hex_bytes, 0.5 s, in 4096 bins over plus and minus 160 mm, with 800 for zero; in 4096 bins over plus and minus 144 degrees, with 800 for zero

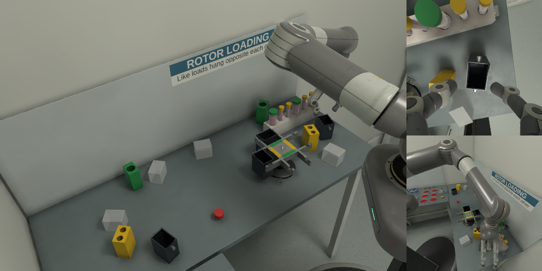R 420 845 1107, -2 100 -1, 97 2 25, 55, tips 0 -41 176, 30 125 156, 0 37 178, -30 122 159. Base. Camera 980, -4 65 76, 100 6 0

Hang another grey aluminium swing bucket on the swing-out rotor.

8008449D680280582FAB18008378008008008008007D18038007EC813800800800
